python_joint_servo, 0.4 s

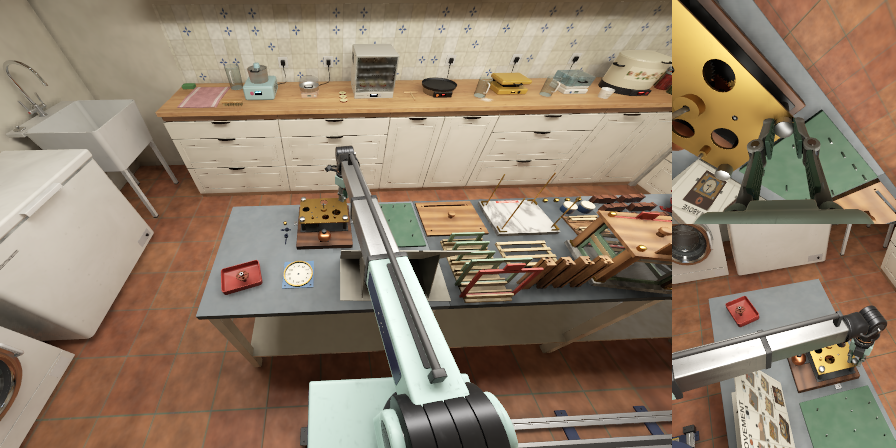R joints -6 86 213 213 0 -86 136, 929 92 108, 0 0 -100, 77 -64 0, 24. Torso joints 711. Base. Head -2 48. Camera 34 166 900, 67 -3 -74, -4 -100 0
arm.servo_j([-0.105, 1.497, 0.213, 0.213, -0.004, -1.497, 2.368])
arm.gripper.move(0.024)
torso.move(0.711)
base.move(0.000, 0.000, 0.000)
head.move(-0.043, 0.831)

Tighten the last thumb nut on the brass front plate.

arm.servo_j([-0.106, 1.497, 0.213, 0.213, -0.004, -1.497, 2.378])
arm.gripper.move(0.037)
